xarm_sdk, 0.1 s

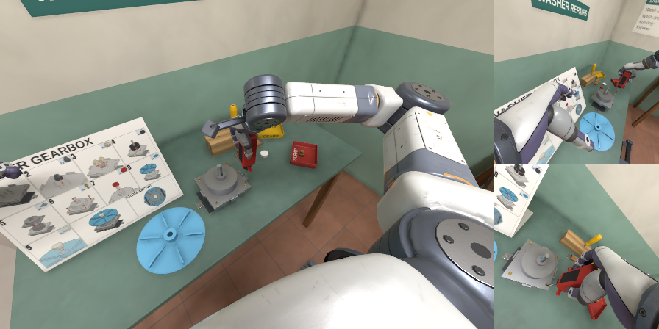R 466 -210 234, -2 -10 -100, 100 -3 -2, 36, tips 15 21 124, 21 71 125, 4 72 125, -12 71 122, -28 68 109. L 479 279 328, -32 -66 -68, -87 49 -7, 96, tips 15 12 123, 21 -104 125, 4 -106 125, -13 -107 122, -28 -104 102. Base. Head -28 48. Camera 119 -37 600, 59 -31 -74, -47 -88 0
right.set_servo_cartesian([466.0, -210.1, 233.7, -179.0, 5.6, 88.1])
right.set_gripper_position(319)
right.move_thumb(14.7, 20.5, 124.4)
right.move_index(21.1, 71.4, 125.3)
right.move_middle(4.3, 71.7, 125.5)
right.move_ring(-12.1, 71.2, 121.5)
right.move_little(-27.7, 68.4, 109.4)
left.set_servo_cartesian([478.7, 278.7, 327.6, -174.1, -47.2, -123.8])
left.set_gripper_position(850)
left.move_thumb(15.1, 12.2, 123.0)
left.move_index(20.9, -104.4, 124.7)
left.move_middle(4.0, -106.2, 125.3)
left.move_ring(-12.6, -106.9, 121.6)
left.move_little(-28.2, -104.4, 102.2)
base.move(0.0, 0.0, 0.0)
head.move(-28.0, 48.1)

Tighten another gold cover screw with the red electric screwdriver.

right.set_servo_cartesian([466.1, -210.1, 241.8, -179.1, 5.6, 88.1])
right.set_gripper_position(183)
right.move_thumb(14.7, 53.6, 113.4)
right.move_index(20.5, 52.1, 120.0)
right.move_middle(4.5, 63.5, 122.7)
right.move_ring(-12.3, 64.3, 120.5)
right.move_little(-27.5, 69.1, 109.4)
left.set_servo_cartesian([478.8, 278.7, 327.7, -174.1, -47.2, -123.8])
left.move_thumb(15.2, 12.2, 123.3)
left.move_index(21.0, -105.8, 124.2)
base.move(0.0, 0.1, 0.0)
head.move(-27.9, 48.1)
